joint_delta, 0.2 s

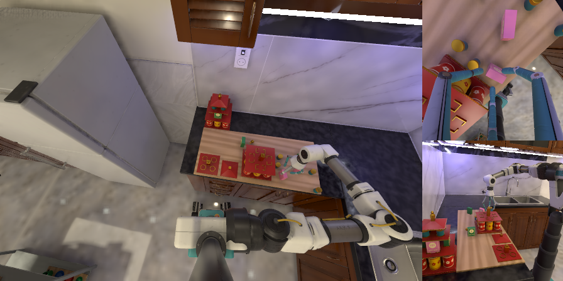R joints 65 93 -83 104 -93 72 8, 359 -492 109, 0 1 -100, -100 -7 0, 52, tips 0 -32 199, 28 16 199, -28 16 199. Torso joints 481. Base. Camera 38 -11 1136, 46 2 -89, 2 -100 -1

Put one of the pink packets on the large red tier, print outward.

R498498498500496496503499t500501500i499500500m501500500 B500500500
